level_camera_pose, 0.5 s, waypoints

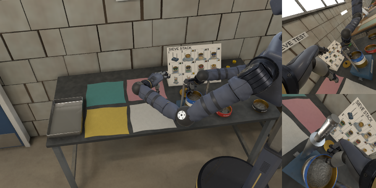R 304 1187 1256, 2 99 -10, -31 10 94, 7, tips 15 34 124, 22 56 126, 4 57 125, -13 51 122, -27 55 109. L 102 993 1119, 38 82 43, -54 58 -61, 96, tips 15 12 123, 21 -106 124, 4 -106 125, -13 -107 122, -28 -104 102. Base. Camera 1324, -2 69 72, 100 3 0
R576797564502599490469510594007t500500500i500500500m500500500r500500500l500500500 L526748530538582543446558439096t500500500i500500500m500500500r500500500l500500500 B500500500

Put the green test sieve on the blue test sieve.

R576797564502600491469510595026t500492500i500511499m500511500r500517500l500514500
